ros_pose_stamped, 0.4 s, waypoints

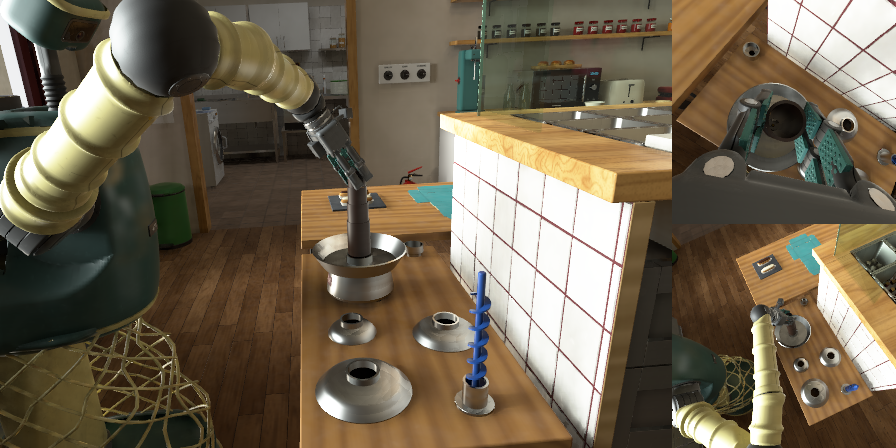R 688 -25 298, 52 16 -84, 29 -96 0, 40. Camera 551 -1090 541, 7 94 -32, 99 -9 -4
pose: {position: {x: 0.6880, y: -0.0248, z: 0.2975}, orientation: {x: -0.948, y: -0.140, z: -0.281, w: 0.044}}
gripper: {position: 0.0396}

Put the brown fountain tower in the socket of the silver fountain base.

pose: {position: {x: 0.6881, y: -0.0251, z: 0.2957}, orientation: {x: -0.948, y: -0.140, z: -0.281, w: 0.043}}
gripper: {position: 0.0288}
